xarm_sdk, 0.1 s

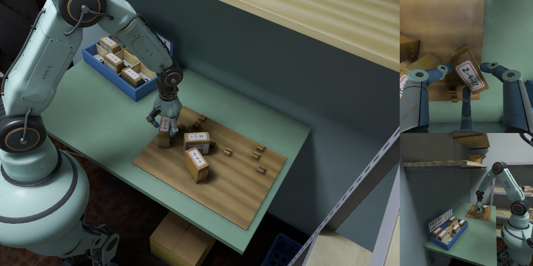R 361 -215 89, 0 0 -100, 54 84 0, 59, tips 0 -37 147, 33 19 147, -33 19 147. Base. Camera -302 -671 1047, 57 28 -78, 53 -85 8
arm.set_servo_cartesian([361.4, -214.7, 89.0, 180.0, 0.2, 147.4])
arm.set_gripper_position(356)
arm.move_thumb(0.0, -37.2, 146.6)
arm.move_index(32.9, 19.0, 147.1)
arm.move_middle(-32.9, 19.1, 146.8)
base.move(0.0, 0.0, 0.0)

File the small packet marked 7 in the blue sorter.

arm.set_servo_cartesian([361.4, -214.7, 89.1, 180.0, 0.2, 147.4])
arm.set_gripper_position(322)
arm.move_thumb(0.0, -33.3, 146.4)
arm.move_index(28.9, 17.0, 147.0)
arm.move_middle(-29.0, 16.7, 145.8)
base.move(0.0, -0.1, 0.0)
